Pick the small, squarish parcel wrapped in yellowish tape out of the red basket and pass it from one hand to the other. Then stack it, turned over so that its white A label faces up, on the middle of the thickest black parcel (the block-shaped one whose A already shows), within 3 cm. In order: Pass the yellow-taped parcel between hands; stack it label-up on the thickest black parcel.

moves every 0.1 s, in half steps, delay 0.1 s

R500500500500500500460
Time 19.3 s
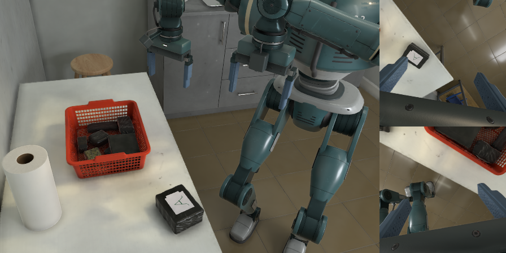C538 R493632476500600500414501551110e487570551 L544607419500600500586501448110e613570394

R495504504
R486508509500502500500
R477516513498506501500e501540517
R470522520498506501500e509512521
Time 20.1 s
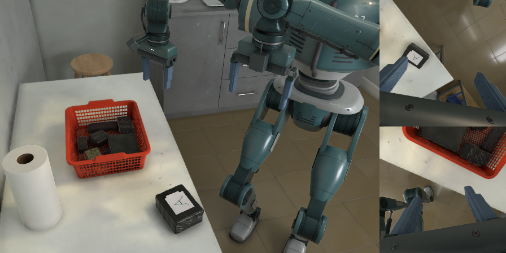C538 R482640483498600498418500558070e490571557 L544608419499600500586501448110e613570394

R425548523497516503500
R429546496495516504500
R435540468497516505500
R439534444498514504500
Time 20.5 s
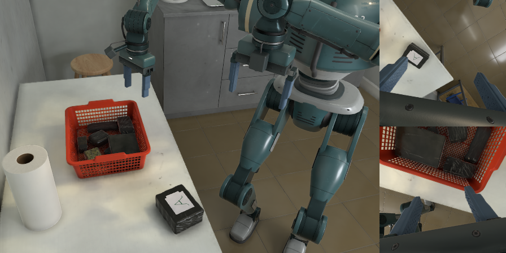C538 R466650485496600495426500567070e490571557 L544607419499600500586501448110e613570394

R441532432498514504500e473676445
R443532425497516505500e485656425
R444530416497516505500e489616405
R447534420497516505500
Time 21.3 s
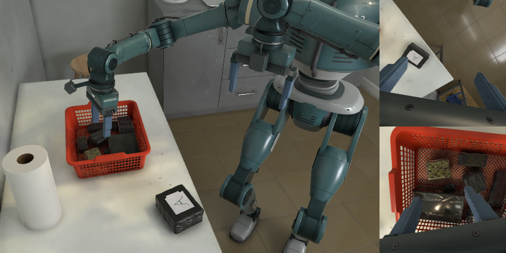C538 R443668457489599493443499582070e484617527 L544607419499600500586501448110e613570394

R481558477497512505500
R487544485498510504500
R492530491
R496516495498504501500
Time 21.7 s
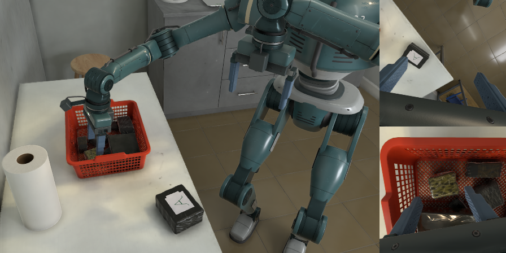C538 R439679452486599493450499587070e486623520 L544607419499600500586501448110e613570394

R499506498
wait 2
R500500500
R498506501500498500500
R496514501500496500500
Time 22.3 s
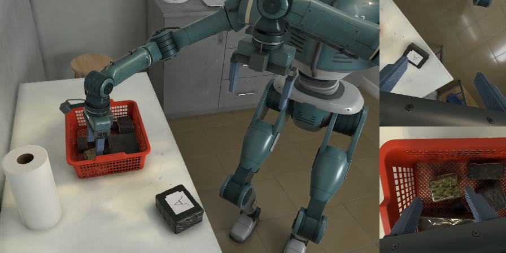C538 R439680452486599493451499587070e487624519 L544607419500600500586501448110e613570394

R494524502500496500500
R494532502500496500500
R496536501
R496536498500498500497
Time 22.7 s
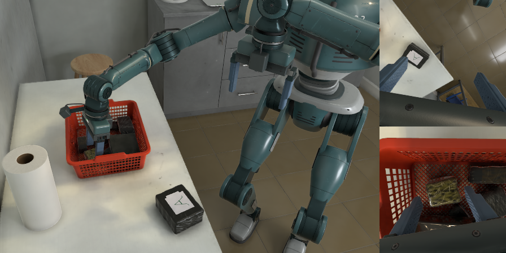C538 R438685452486599492449499586070e487625518 L544607419500600500586501448110e613570394

R497528497
R499518498500500500497
hold
R500502500500500500497
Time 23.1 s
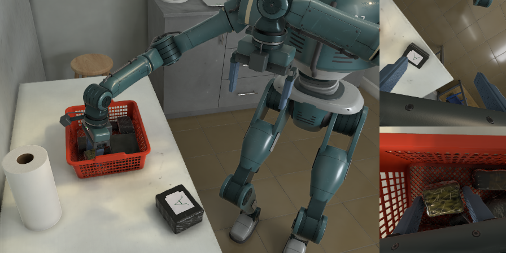C538 R437691452486599492448499586065e489627516 L544607419500600500586501448110e613570394

hold
R500500500498500501497
hold
R500500500500500500497
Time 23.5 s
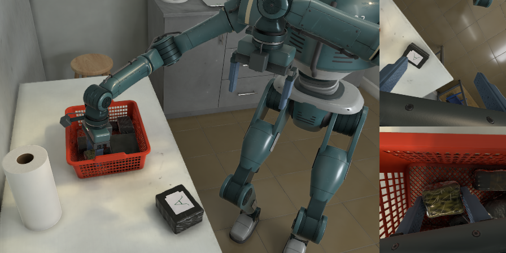C538 R437692452486599492448500586059e489627517 L544607419500600500586501448110e613570394

hold
R500500500500500500497
hold
R500498500500500500497
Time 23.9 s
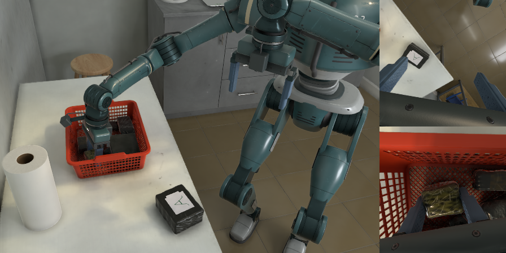C538 R437692452486599492448500586054e489627517 L544607419500600500586501448110e613570394

R501490502 L498502501503498500500
R501480502 L496506501507496499500e503496500
R503462503499502498500 L493510501514492499500e504494499
R504446502497502497500 L490512500520488499500e503504497
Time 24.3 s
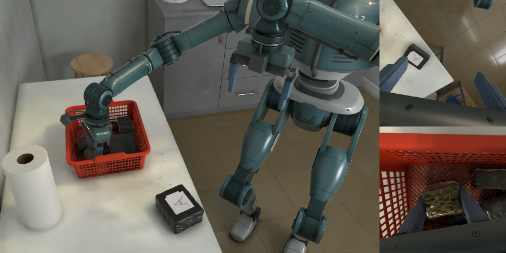C538 R438690452486599492448500586053e488627517 L543608419500600503586502449110e613570394

R508436501492502491500 L486516501526484500500
R510434500487502485500 L483520501530480499500
R512436498481502480500 L481520502533480499500
R516440497477504475500 L481518502533480499500
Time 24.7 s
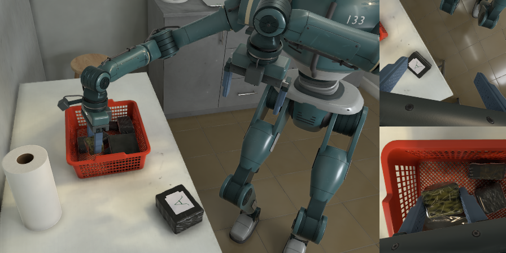C538 R439677452492599486450508586053e486623521 L540611419499598521592509461110e613574393

R523444494476504473500 L478518502533480499500
R531448493474504472500 L478520502533480499460
R539454491473506470500e501492530 L480520501533480499460
R545454492475506469500e504496530 L480518501533480499460
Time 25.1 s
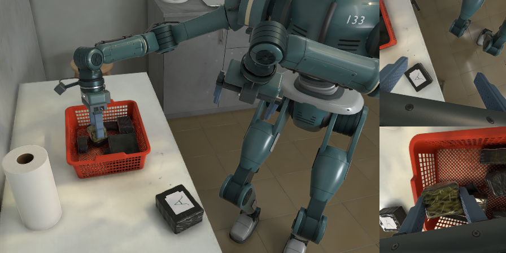C538 R444664451510594469456532584053e486621526 L536616419495590544596516478107e612582392

R548454492476504471500 L480516501533480499462
R548456492474504472500 L479516499533480499500
R546456490474506472500 L479516499533478499500
R547458487473506470500 L479518499533478499500
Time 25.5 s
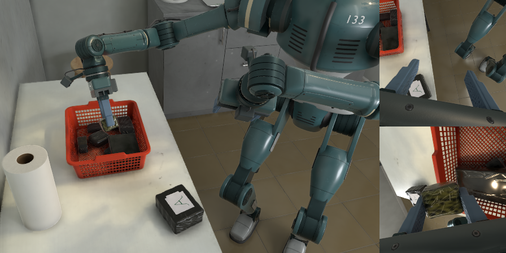C538 R454655450528583451469556577053e487621533 L531619419488576564598518497072e612590392

R547462482473504470500 L477516498533480499500
R548468476474504472500 L477516498533480499500
R547474469474504472500 L476514499533480499500
R548478463473504470500 L477514498533480499500
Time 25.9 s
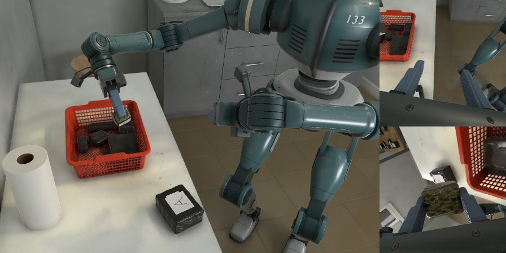C538 R464646446541564435487575565053e490625537 L527623419478558578597515517061e612599393

R547484459473504470500 L477514498533480499500
R547484456474506472500 L478516495533480499500
R545484457474506472500 L478516495533480499500
R547482459473504470500 L478516495533480499500
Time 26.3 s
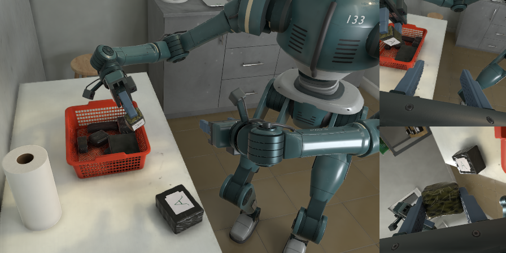C538 R474642437550540423506587549053e496634534 L522626418466538586594507534061e612608396

R545482460474504472500 L476514493533478499500
R544482459474506472500 L476514493533478499500
R544482459473506470500 L476514493533480499500
R544484462474504472500 L478516492533480499500
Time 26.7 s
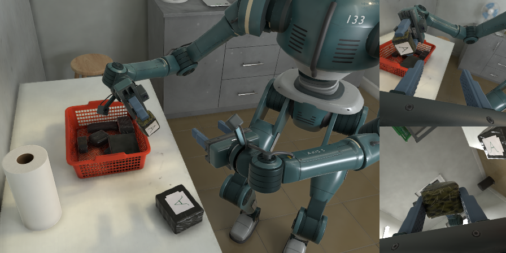C538 R484638429552513416527591531053e504644530 L517629417452517586587496549061e613616399

R539484465477504475500 L477514491533480499500
R533486470479504478500 L477514491533480499500
R522490479484502484500 L477514491533480499500
R514494489492502491500 L478516489533480499500
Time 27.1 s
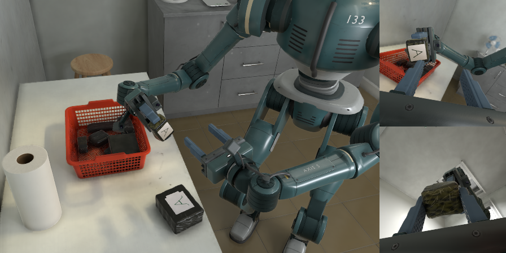C538 R492635421549488414546588514053e514653524 L512633415440497580579481558061e612624403

R506496495496500495500 L478516489533480499500
L478516489532480497500
R500500500500500500500 L481514490527482498500
L485512491523486499500
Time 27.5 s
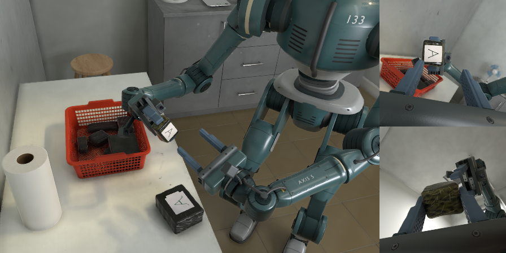C538 R494634419548482414550586510053e516654522 L507636413429479567569465563061e612631409

L489508493516490500500
L492504496510492500500
hold
hold
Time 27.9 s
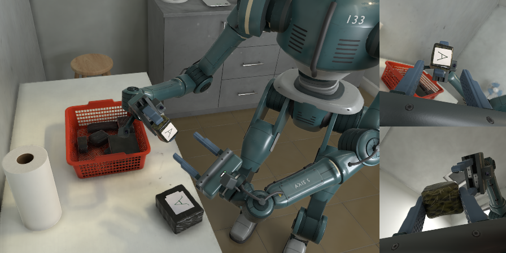C538 R494634420548482414550586510053e516654522 L505638411423472558564457564061e612634412

hold
L492498506
L483496517
L470490527
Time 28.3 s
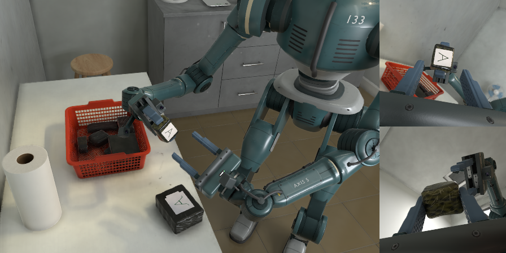C538 R494634420548482414550586510053e516654522 L503638412423471557564456564061e612634412

L461488532
L457486533
L462486529500500500497
L471488521
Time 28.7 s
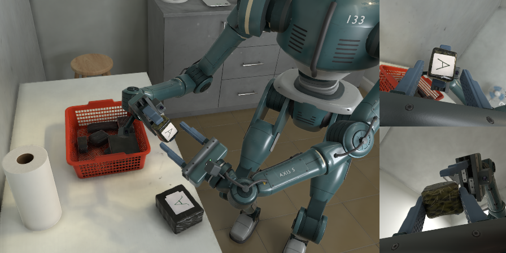C538 R494634420548482414550586510053e516654522 L495635419423471557564456564061e605631416

L483494514500500500497
L492498506
L496498501500500500497
hold
